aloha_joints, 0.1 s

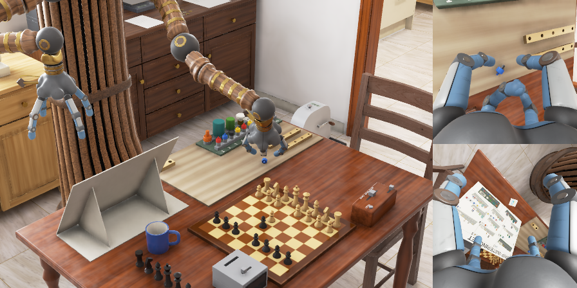R joints 96 78 -90 129 80 -97 -58, 450 -498 1089, 0 0 -100, 0 100 0, 195, tips 0 -110 179, 109 0 179, 0 109 179, -109 0 179. L joints -31 55 63 38 -73 -92 -57, 750 182 811, -27 39 -88, -49 73 47, 2, tips 0 47 179, 42 0 179, 0 26 114, -42 0 179. Torso joints 447. Base. Camera 2087 -1455 2042, -61 62 -49, 72 70 -1
[-0.533, 0.961, 1.108, 0.661, -1.266, -1.601, -1.001, 0.01, 0.000, 0.047, 0.179, 0.042, 0.000, 0.179, 0.000, 0.026, 0.114, -0.042, 0.000, 0.179, 1.672, 1.357, -1.577, 2.246, 1.397, -1.698, -1.007, 1.00, 0.000, -0.110, 0.179, 0.109, 0.000, 0.179, 0.000, 0.109, 0.179, -0.109, 0.000, 0.179, 0.447, 0.000, 0.000, 0.000]

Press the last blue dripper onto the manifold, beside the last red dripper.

[-0.534, 0.961, 1.108, 0.662, -1.266, -1.601, -1.001, 0.00, 0.000, 0.042, 0.182, 0.038, 0.000, 0.180, 0.000, 0.026, 0.114, -0.038, 0.000, 0.180, 1.673, 1.357, -1.578, 2.246, 1.397, -1.698, -1.008, 1.00, 0.000, -0.110, 0.179, 0.109, 0.000, 0.179, 0.000, 0.109, 0.179, -0.109, 0.000, 0.179, 0.447, 0.000, 0.000, 0.000]
